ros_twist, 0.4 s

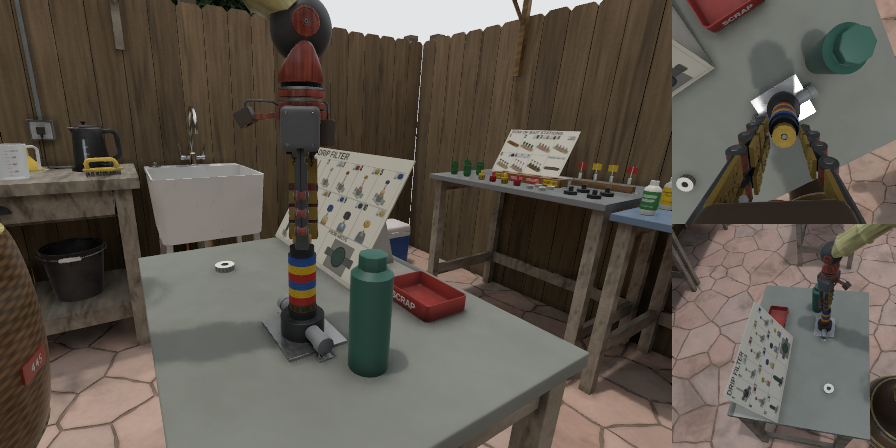R 588 -28 179, 0 -1 -100, -25 -97 1, 38. Base. Camera 481 -540 338, 29 92 -27, 96 -29 2

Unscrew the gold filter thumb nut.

twist: {linear: {x: 0.000, y: 0.001, z: 0.001}, angular: {x: 0.01, y: -0.01, z: -2.10}}
gripper: {position: 0.038}
cmd_vel: {linear: {x: 0.000, y: 0.000}, angular: {z: 0.000}}
